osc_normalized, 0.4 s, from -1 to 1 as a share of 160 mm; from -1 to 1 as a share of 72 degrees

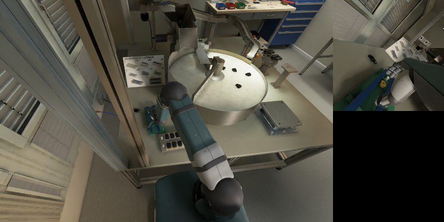R 641 230 72, 26 10 -96, 90 33 28, 66, tips 15 6 124, 24 87 125, 6 87 125. Base. Camera 15 167 919, 62 -5 -79, -8 -100 0

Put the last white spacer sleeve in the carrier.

[0.305, 0.013, 0.035, -0.048, 0.147, -0.019, 0.41, 0.001, 0.055, 0.001, 0.000, -0.071, 0.001, 0.000, -0.071, 0.001, 0.000, 0.000, 0.000]
